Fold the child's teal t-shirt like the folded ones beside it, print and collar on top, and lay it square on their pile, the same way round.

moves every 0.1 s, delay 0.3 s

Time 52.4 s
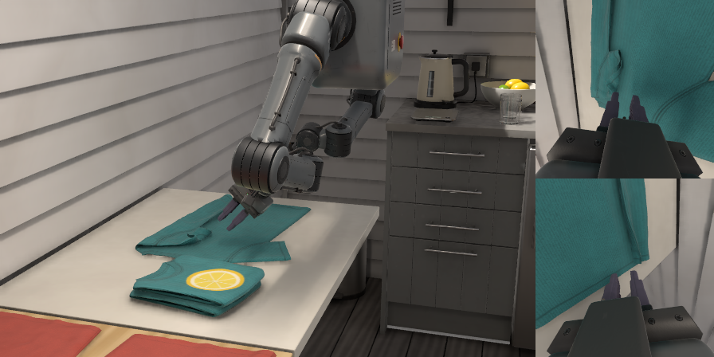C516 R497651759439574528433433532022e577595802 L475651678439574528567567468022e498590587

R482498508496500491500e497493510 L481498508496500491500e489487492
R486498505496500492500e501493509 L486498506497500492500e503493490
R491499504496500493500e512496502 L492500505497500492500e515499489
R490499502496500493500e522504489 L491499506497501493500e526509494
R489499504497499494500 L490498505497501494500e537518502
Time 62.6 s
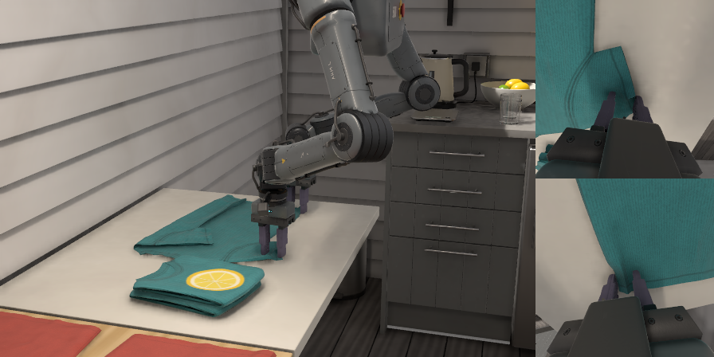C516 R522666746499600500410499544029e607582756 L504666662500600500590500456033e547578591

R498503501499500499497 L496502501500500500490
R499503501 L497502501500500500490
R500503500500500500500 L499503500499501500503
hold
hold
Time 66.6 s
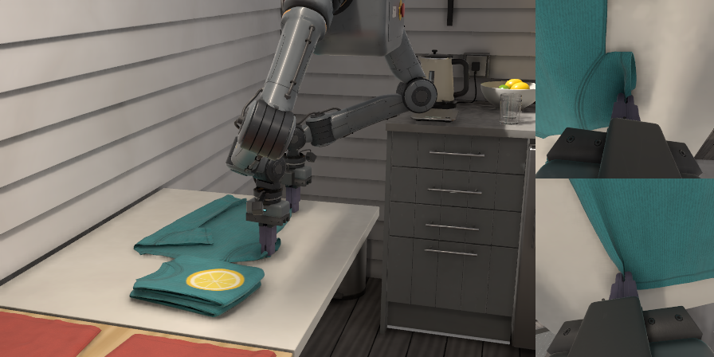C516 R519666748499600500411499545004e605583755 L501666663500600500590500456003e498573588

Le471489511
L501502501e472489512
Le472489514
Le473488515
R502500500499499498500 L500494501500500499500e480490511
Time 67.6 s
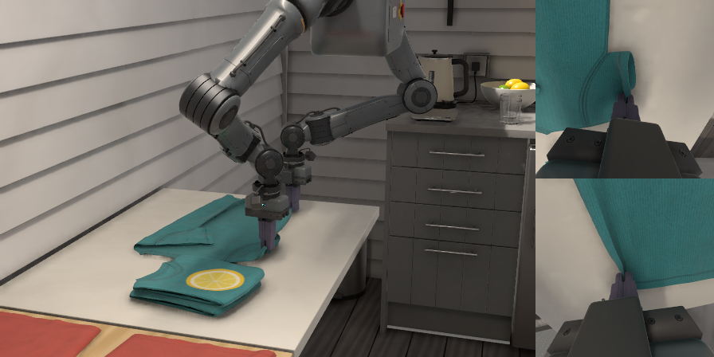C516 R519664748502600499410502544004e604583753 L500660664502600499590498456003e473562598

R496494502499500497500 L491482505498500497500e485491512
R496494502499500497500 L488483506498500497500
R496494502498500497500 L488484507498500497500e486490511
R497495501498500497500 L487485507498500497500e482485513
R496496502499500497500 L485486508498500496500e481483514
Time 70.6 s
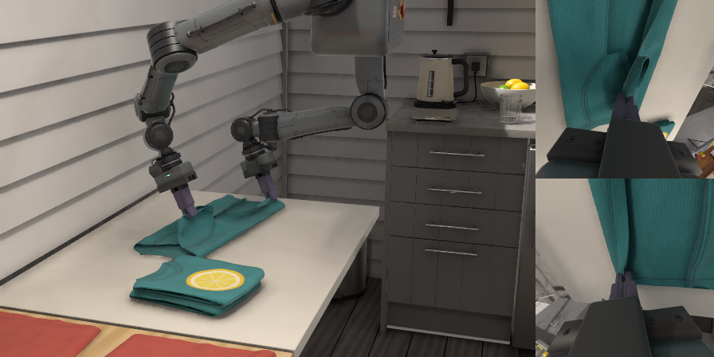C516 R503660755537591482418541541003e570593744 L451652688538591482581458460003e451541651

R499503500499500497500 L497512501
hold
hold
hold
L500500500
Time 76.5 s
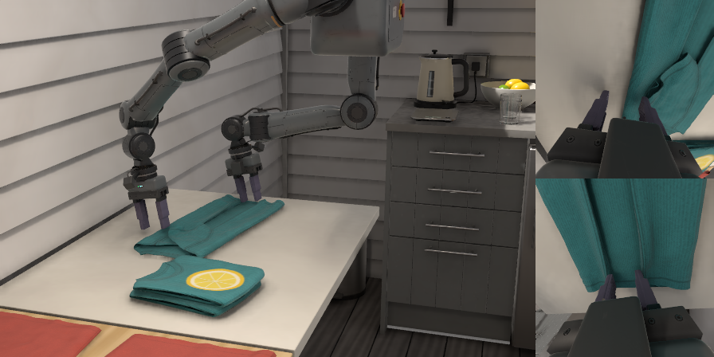C516 R488662762520597490413523543036e564593748 L427660697516598492588483456055e456546661

R493482483502509501500 L500484502501509500500
R492482481502511501500 L500483503501511501500e491483494
R492483479502512501500 L499484503502512501500e491483494
R490486477502512501500 L499488502502512501500
R490491477502513501500 L499492502502513501500
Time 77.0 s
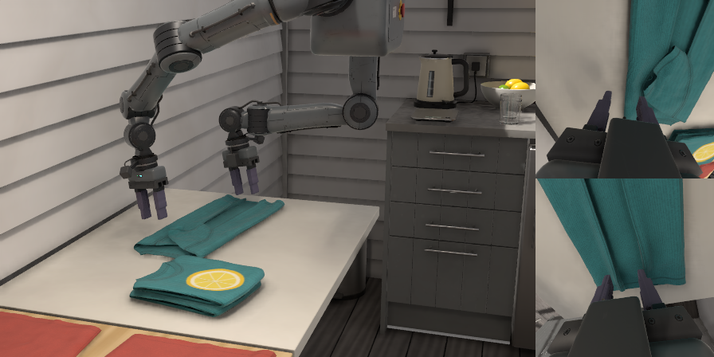C516 R485653754517598490420519557045e565593747 L427652699513599492580485442046e451538656

R490495476502514502500 L499496503502514501500
R489499474503514502500 L499499504502514501500
R489500473503514502500 L499500504502514501500
R488500474502514502500 L498500503502514501500
R489500474502515502500 L499500503502515502500
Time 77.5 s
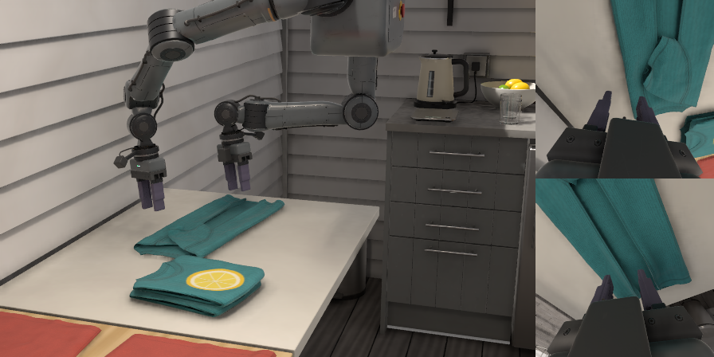C516 R479648740511599491437514576045e563593747 L426648700509599493563489423046e449534654

R489500474503515502500 L499500503502515502500
R489501474503514501500 L499500503502514501500
R489500475502514502500 L499500504502514501500
R489499475502513502500 L499500504502514501500
R491500476502513502500 L500500503502513501500
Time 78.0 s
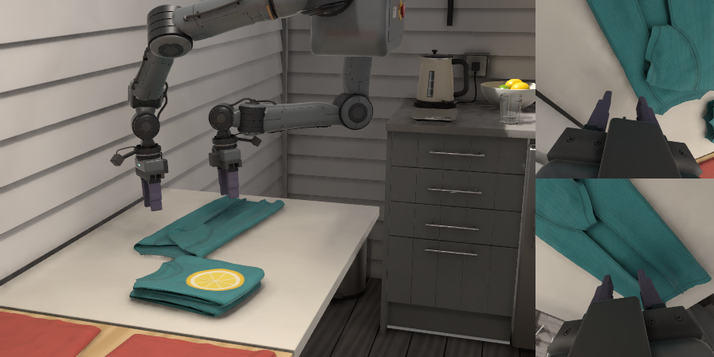C516 R473649726506600494460508591045e557593748 L426648702505600495540493409046e448532654

R490500477502513502500 L499500503502512501500
R491500479502512501500 L498500503502512501500
R492500481502510501500 L499500503502511501500
R493500482501509501500 L500500503502510501500e499501497
R493500484501509501500 L500500502501509501500
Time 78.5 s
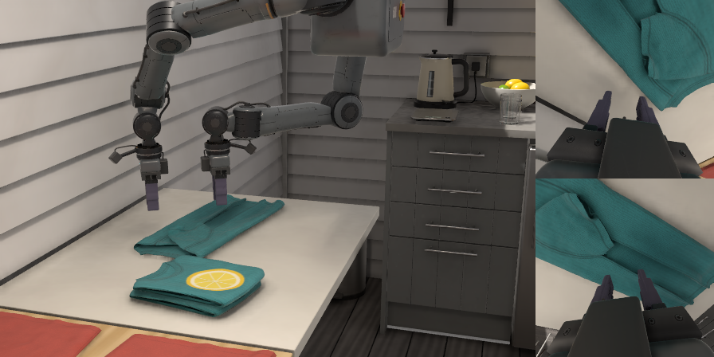C516 R468648713502600498484503599045e550592746 L425648703502600498516497401046e448530655

R494500487501508501500 L500500501501507501500
R497499493501504501500 L499500501
R500500498
hold
hold
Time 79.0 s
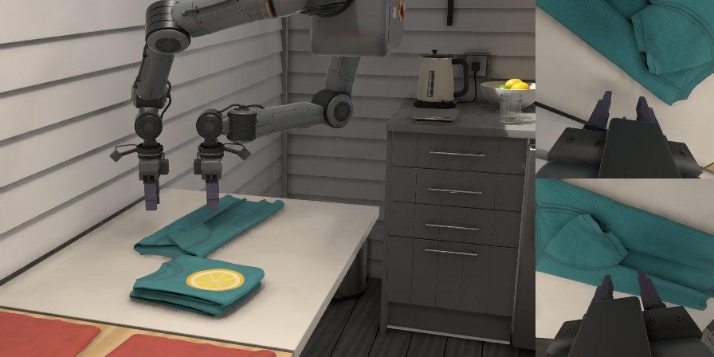C516 R465648705500600500498500600045e545590743 L425648704500600500502500400046e447529654

hold
B498505496
B496514488
B493525480
B490535473
B488543466
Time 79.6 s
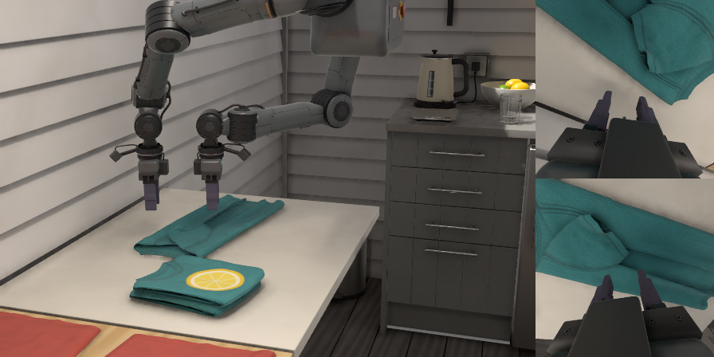C516 R465648705500600500499500600045e546590741 L425648705500600500501500400046e447530653

B487550460
B486556455
B485561451
B484564449
B483565448
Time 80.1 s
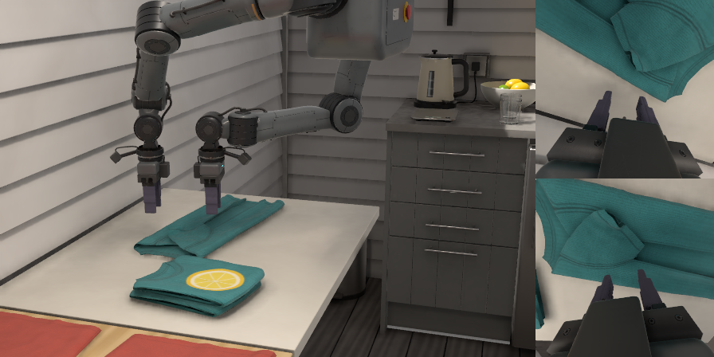C516 R466649693500600500511500599045e550590716 L426649698500600500489500401046e441530643

B484563449
B485560451
B486557454
B486552459
B488544465
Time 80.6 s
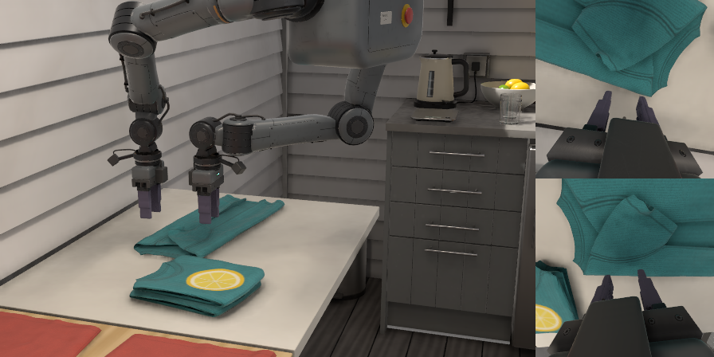C516 R464649674500600500530500595045e552590681 L426649686500600500470500405046e430530630

B490536471
B493527478
B495517486
B498507494
hold
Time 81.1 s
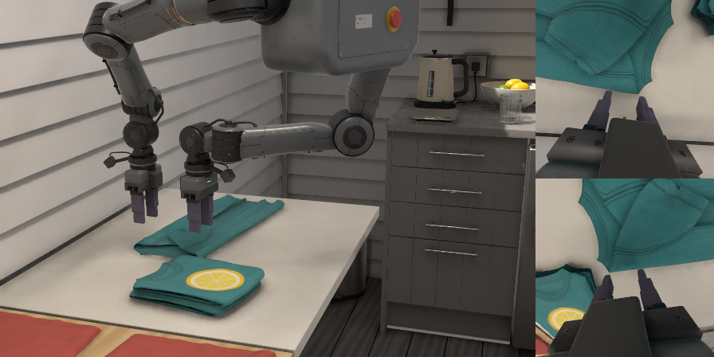C516 R460649662500600500543500590045e548590658 L424648679500600500457500410046e421530623

hold
hold
L500500499500501500500
hold
hold
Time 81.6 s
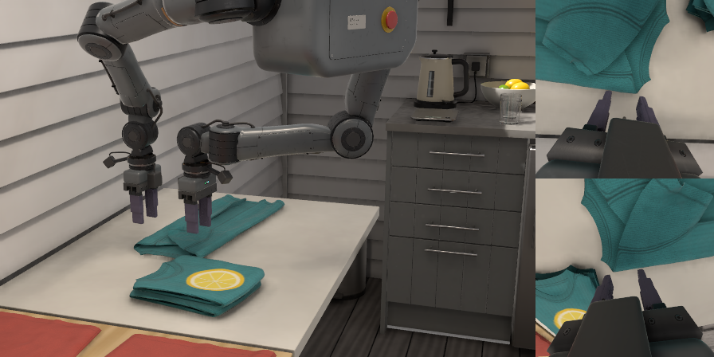C516 R460648661500600500545500589045e548590657 L424648679500600500455500410046e420530623

hold
hold
hold
Re505501500
hold
R501502500 L500502500
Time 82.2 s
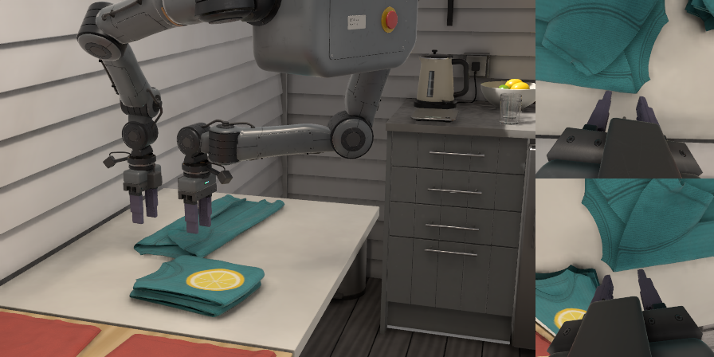C516 R460649660500600500545500589045e548590656 L424648678500600500455500411046e420529623

R499505498 L500505498
R498508497 L499508496
R498510498501500500500 L499510496501500500500
R498511498 L499511496
R498512498501500499500 L499512496501500499500
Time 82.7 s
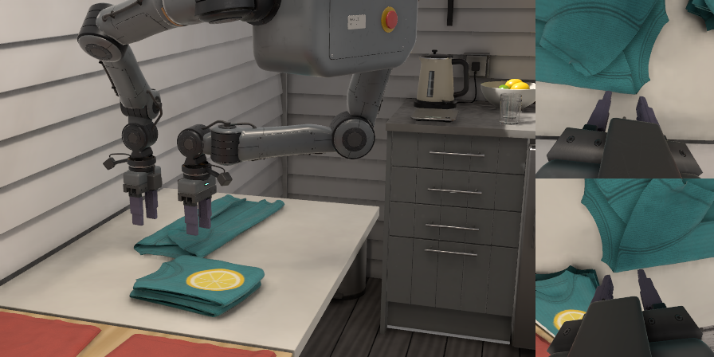C516 R460651660500600500545500589045e549591656 L424650678500600500455500411046e421531623

R498513498e498500501 L499513497
R498513498e499500501 L499514497501499500500
R500514499501499500500e498499499 L500514499e503513496
R500514499 L500514499501500499500e504515497
R500513499501500500500 L500513499501500499500e504513497
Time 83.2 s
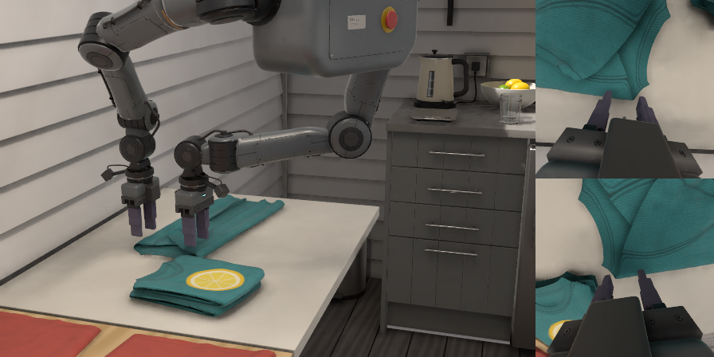C516 R458657659501600502545498589045e547590656 L423657676501600502455502411046e421535621

R500512500 L500512501
R500510501 L500511501501500500500
R500509501501500499500 L500509500
R500507500 L500506500
L500503500
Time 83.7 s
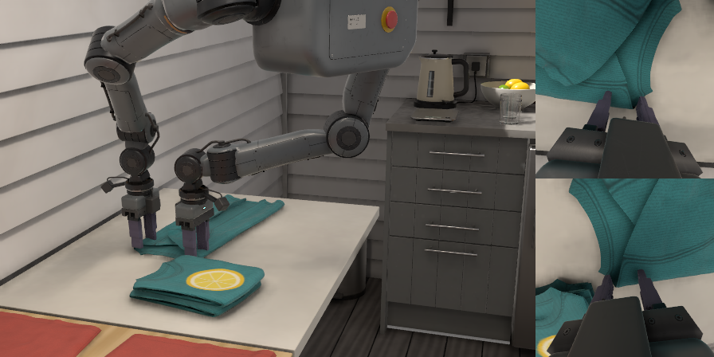C516 R458664658501600503544496589045e546590655 L423664676502600503455504411046e424542620

hold
hold
R502502503500500500490 L502502502500499500490
R503502505500500500490 L503502505500499500490
R504502505500500500490 L504502504500500500490
L503502502
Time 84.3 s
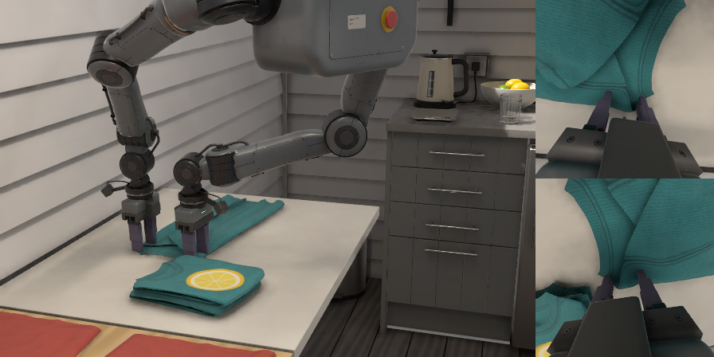C516 R458665659502600504544495589045e545589655 L423665676502600504455504411046e425543620

R502502500499500500496
L501502498499500500495
hold
hold
hold
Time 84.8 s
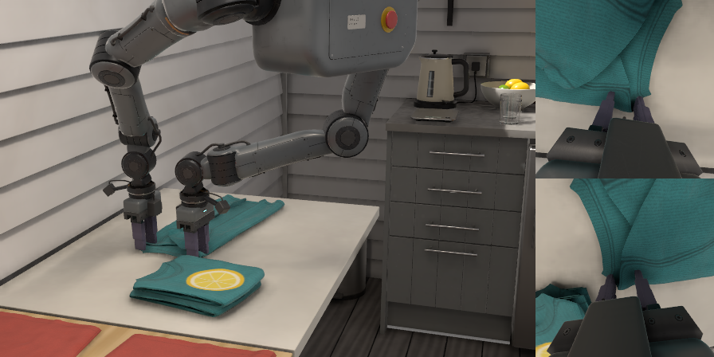C516 R459665660502600504545496589035e546590655 L424665678502600505456505410032e426543621

hold
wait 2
R503502502500500500490 L502502500500500500490
R504502505500500500490 L503502503500500500490
R504502503500500499497 L503502503499500499490
hold
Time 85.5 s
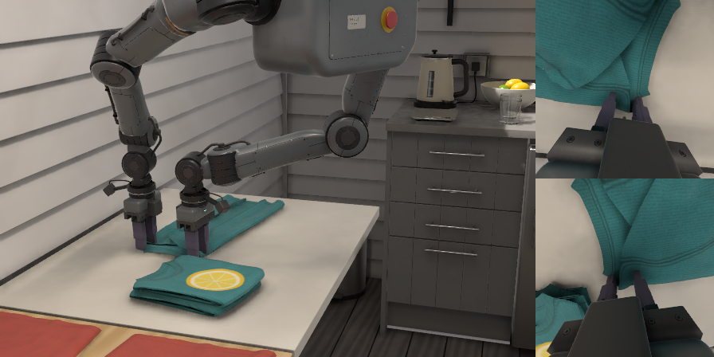C516 R459665660502600504545496589025e546590655 L424665678502600504456505410031e426544621

L501502499500500500497
R502502500
hold
hold
hold
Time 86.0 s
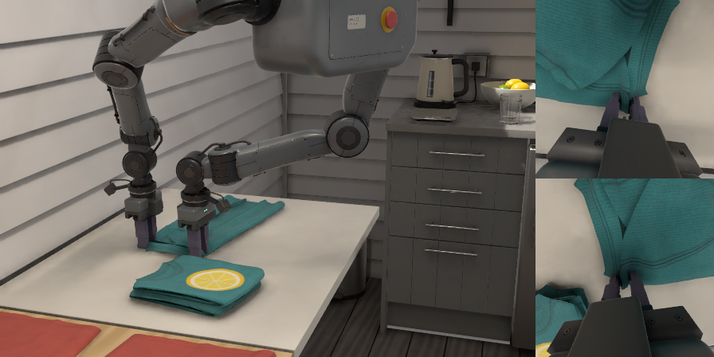C516 R459665661502600504544495589020e546590656 L425665679502600505456505411021e427544622

R503502503499500500490 L502502501499500500490
R504502505499500500490 L503502503499500500490
R504503503500500500495 L503503502499500500494
R503503501500500500495 L503503501500500500494
hold
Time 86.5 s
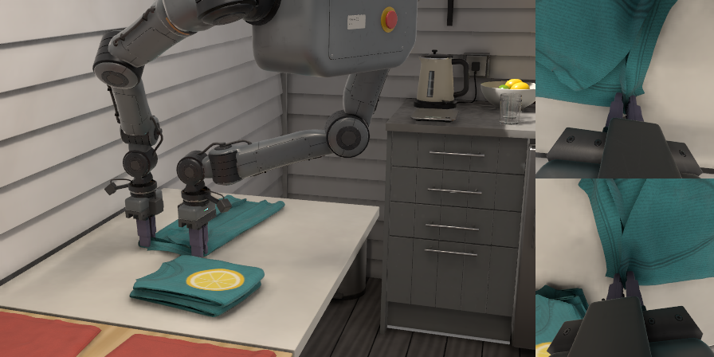C516 R460665663502600504544496589010e547590656 L425665680502600504456505411011e428544623

hold
hold
R503503500500500499490
R503498500500500500500 L502499499499500501500
R503490501499500502500 L502490500
R503483501499499503500 L502484501498500502500
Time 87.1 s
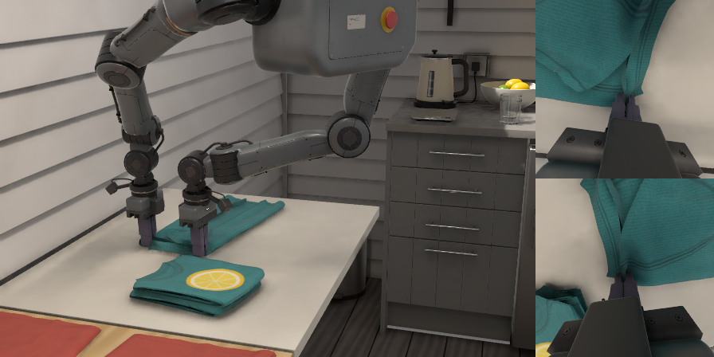C516 R460665663501600504545496589005e547590656 L425665680502600504456505411007e428544623

R502480502499499503500 L500481501
R501480503499500503500 L501480503498500502500
R501481503499500503500 L500480503498500503500
R503481504499500504500 L502480505498500502500
R503480505499500505500 L503480505498500502500
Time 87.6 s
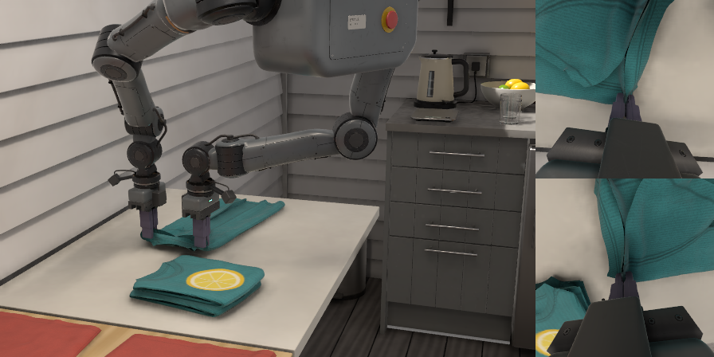C516 R461658664497600503544499590005e552591656 L426658681500600502456502410006e425538624

R503480506499500504500 L504480507498500503500
R504481508500500504500 L504481507498500503500
R504482509500499505500 L503482508498500503500
R505483508499499504500 L504482509498499502500
R505483509499500504500 L506483510498500502500
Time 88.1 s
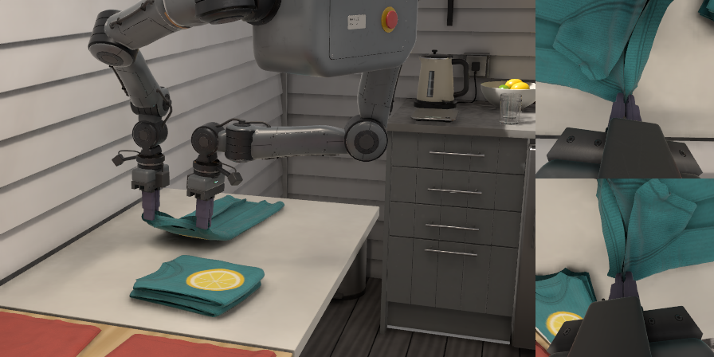C516 R462647667489599501544504590005e559592656 L427647684494600499456496411006e425531627

R505483511499500504500 L505483511498500503500
R506484512499499504500 L506484512498500503500
R506486512499499505500 L506485512498500502500
R506487513499500504500 L507486513498500502500
R507487514499500504500 L507487514498499503500
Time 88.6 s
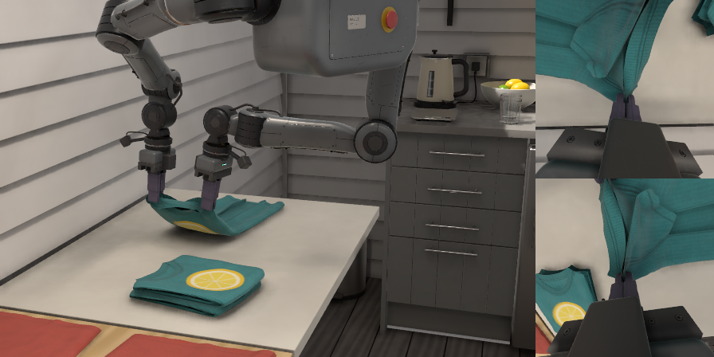C516 R465637672481598500543509590005e564593653 L430637689490599495456491410006e430527633

R507487516499499504500 L507488515498499503500
R508489516499499503500 L508489516497500502500
R506492512499500502500 L506492512498500502500
R504496506 L503496506
hold
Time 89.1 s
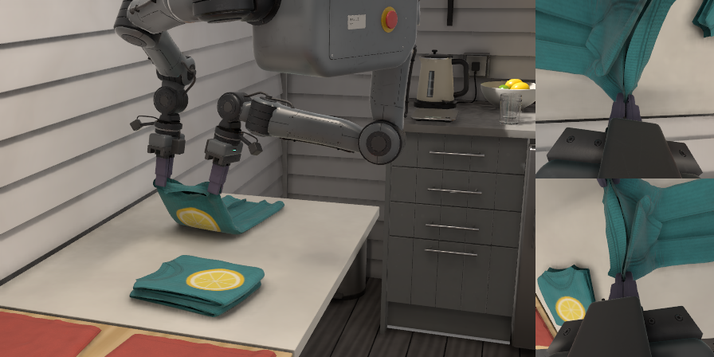C516 R469630680473596497541514590005e565593645 L434630697486599491458486411006e440525641

hold
hold
hold
hold
hold
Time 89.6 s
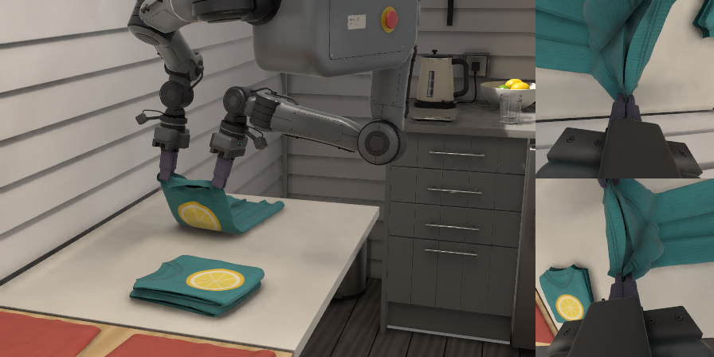C516 R470628682472596497541515590005e565592644 L435628699484598490458485411006e443524642

hold
hold
hold
hold
hold
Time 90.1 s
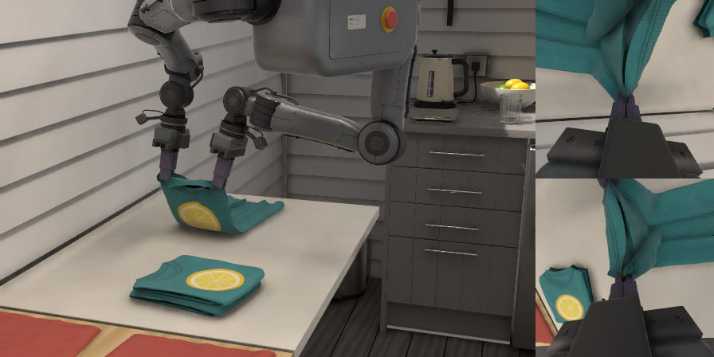C516 R470628682472596497541515590005e565592644 L435628699484598491458485411006e443524642

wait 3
B500499500
B502493500
B506482500
B511469500
B516457500
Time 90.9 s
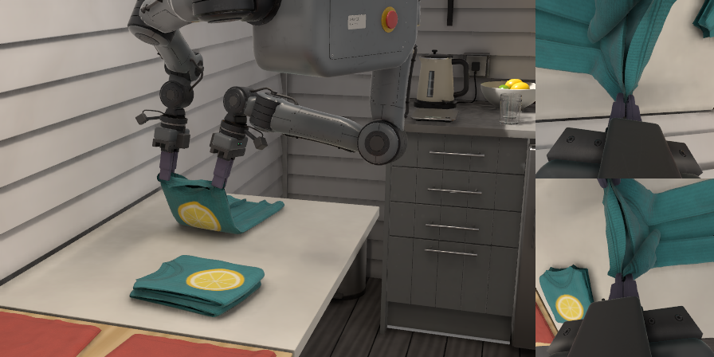C516 R470628682472596497541515590005e566592645 L435628700484598490458484411006e443524643

B518448501
B519444501
B519444501
B518448500
R499500500 B516455500
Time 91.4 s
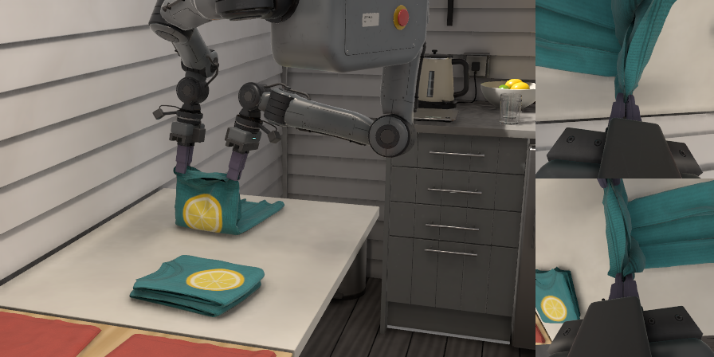C516 R482628706472596497541515590005e577592668 L446628723484598491458485411006e454524665

B512466500
B508478500
L499501497
hold
hold
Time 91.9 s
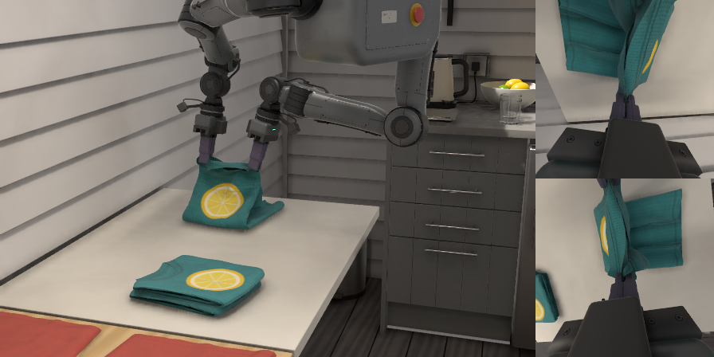C516 R492628728472596497541515590005e587592689 L457628744484598491458485411006e464525687

hold
hold
hold
hold
hold
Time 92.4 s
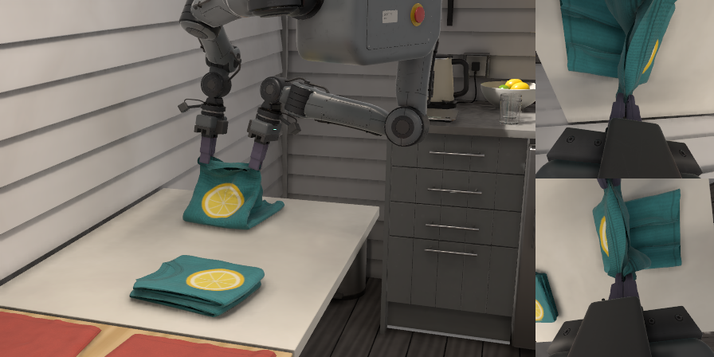C516 R492628727472596497541515590005e587592689 L457628744484598491458485411006e464525686

hold
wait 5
R500500499 L500500499
R500500498 L500500498 B501499500
R499500497 L499500497 B502498500
R499500497 L499500497 B502497500
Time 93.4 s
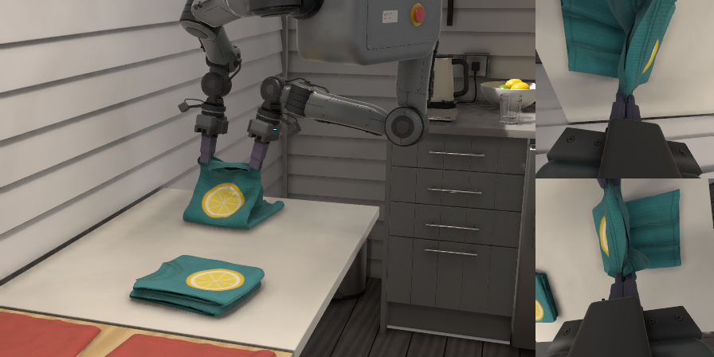C516 R492628727472596497541515590005e587592689 L457628744484598491458485411006e464525686

R499500496 L499500496 B502496500
R499500493 L499500493 B503495500
R499500492 L498500492 B504494499
R498499492 L497499492 B505493499
R498500492 L498499492 B506493500
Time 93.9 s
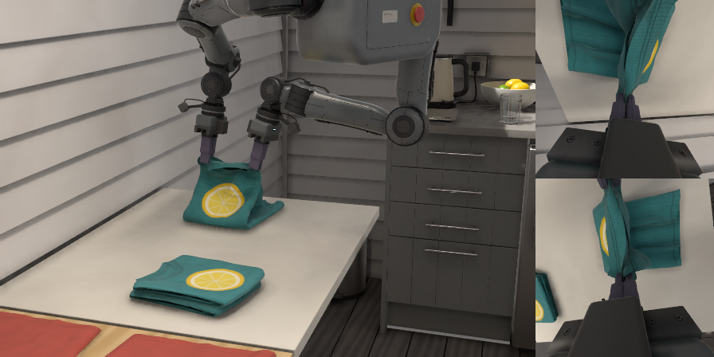C516 R492628727472596497541515590005e588592692 L457629743484598491458485411006e461524687

R498500490 L498500490 B506492500
R497500489 L497500489 B506491499
R498500488 L498500488 B506490499
R498500488 L498500488 B507490500
R497499486 L497500487 B508489500
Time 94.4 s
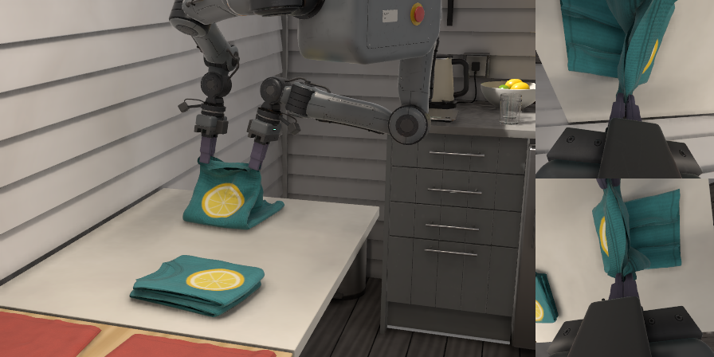C516 R491628727472596497541515590005e591593698 L456628743484598491458485411006e456523689

R497499485 L496500486 B508489499
R498500486500499500500 L496500485500499500500 B508488499
R497501485 L497500484 B509487499
R497500484 L497500484 B509487500
R497499485 L496499485 B509487500
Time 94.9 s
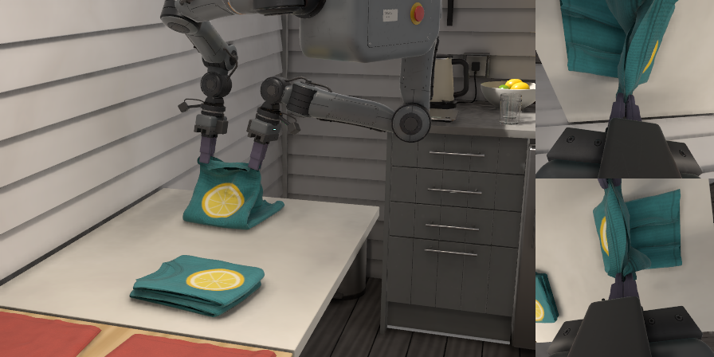C516 R492628727472596497541515590005e593593708 L457628744484598491458485411006e451521691

R496500483 L496500483 B509487499
R496500483 L497500483 B510487499
R497500484 L496500483 B510486499
R497500483 L496500483 B510486499
R497500482 L497500483 B510486499
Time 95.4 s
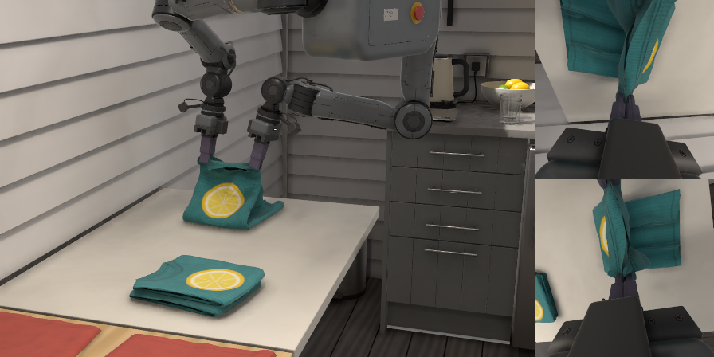C516 R492628726472596497541514590005e595593720 L457628743484598491458485411006e446520693

R496500483499499500500 L496500483 B510486500
R496500484 L496500483 B509486500
R497499483 L497500483 B509487499
R498500483 L497500483 B509487499
R497500484 L496500484 B509487499
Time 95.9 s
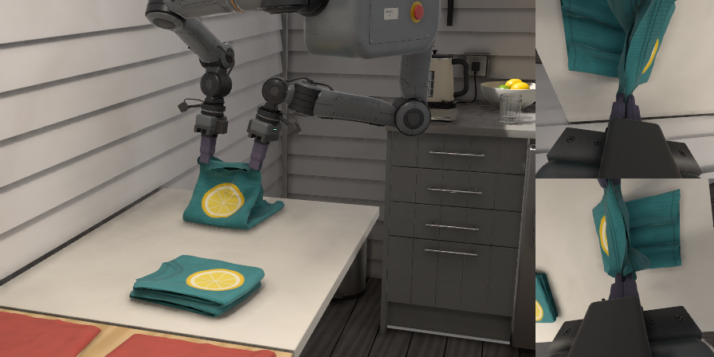C516 R492628727472596496540515590005e595593731 L457628744484598491458485411006e442519695

R497500485 L496500485e493496490 B509487499
R497500485 L497500485499499500500e494495491 B509488500
R497499485 L497500485 B508488500
R497499486 L497500486 B508489499
R498501487 L498500487 B508489499
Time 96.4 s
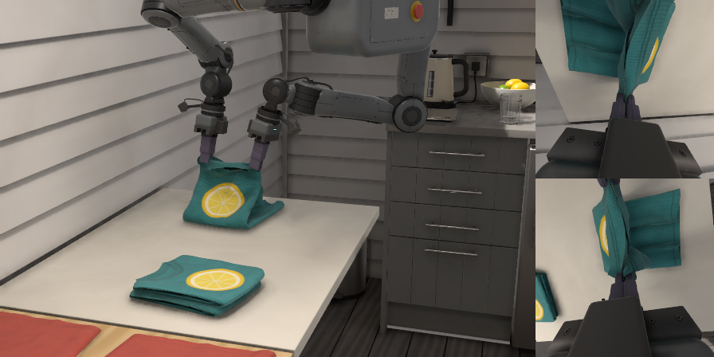C516 R492629727472596497541515590005e595593741 L457628743484598491458485411006e439518698

R497500488 L497500488 B507490500
R497499488 L496500489 B506491500
R498500488 L498500489 B506491499
R499500490 L498500490 B506492499
R499500493 L498500492 B505493500
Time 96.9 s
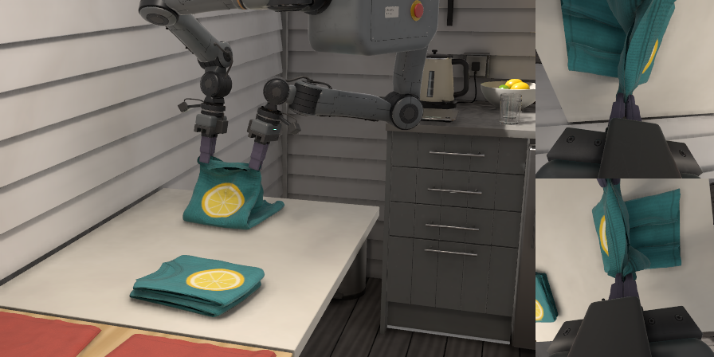C516 R492628727472596497541515590005e593593749 L457628744484598490458484410006e437517700

R498500492 L498500492 B504494500
R499500492 L498500492 B504494500
R499500495 L499500494 B503495500
R499500496500499500500 L499500496 B503496500
R499500495 L499500496
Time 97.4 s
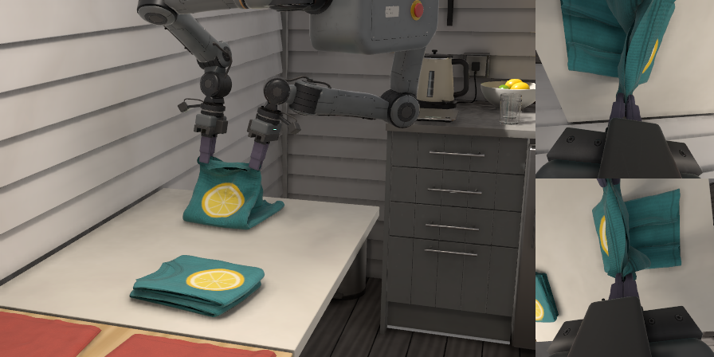C516 R492628727472596496541515590005e592592754 L457628743485598490458484411006e436517701

B501498500
hold
R501500500 L501500500
hold
hold
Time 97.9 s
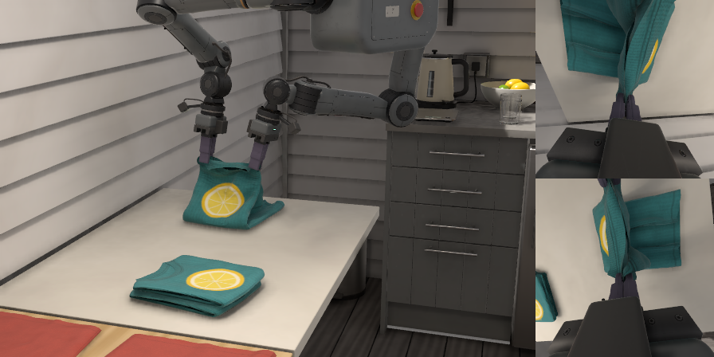C516 R492628727472596496540515590005e592592755 L457628744485598490458484411006e436517701

hold
hold
hold
hold
hold
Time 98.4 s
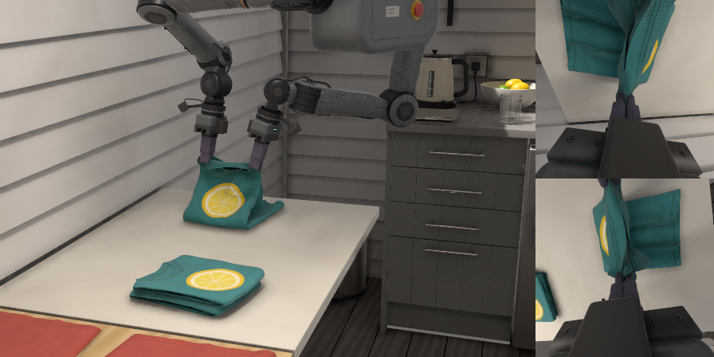C516 R492628727472596496540515590005e592592755 L457628744485598490458484411006e436517701

hold
Re503500497
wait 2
Re499500494
hold
Re496500494
hold
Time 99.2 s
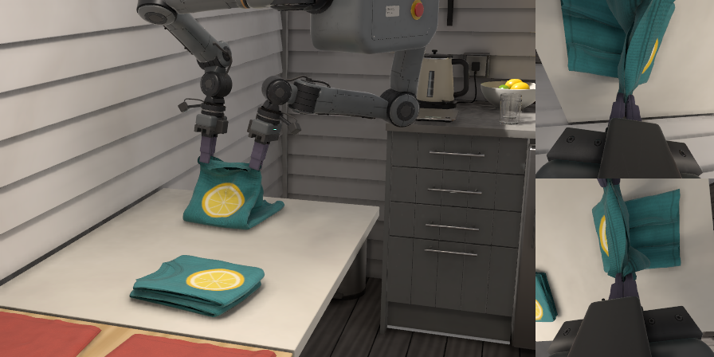C516 R492628727472596496540515590005e592592754 L457628744485598490458484411006e436517701

Re493499494
hold
R501501503499500500500e495499495 L501501502499500500500
R505504506497499500500 L504504506498500501500
R507507509496499500500 L506507511497500501500
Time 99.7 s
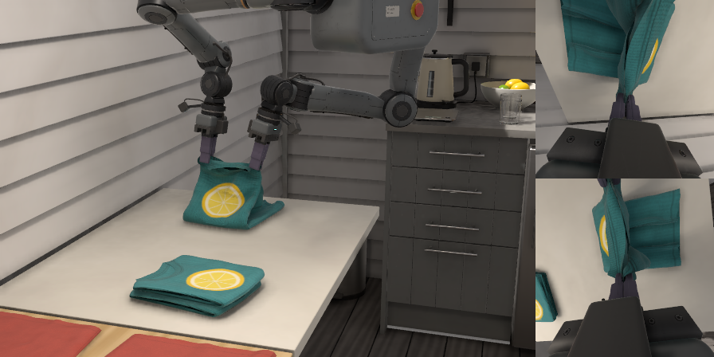C516 R492628727472596497540515590005e590592752 L457628744485598490458484411006e436517701

R507509510495499500500 L507508512496500501500
R506509511495499500500 L506509511496500501500
R505509511495499499500 L505510510496500501500
R505510510495499499500 L505510510495500501500
R505511509495499499500 L505510510495500501500
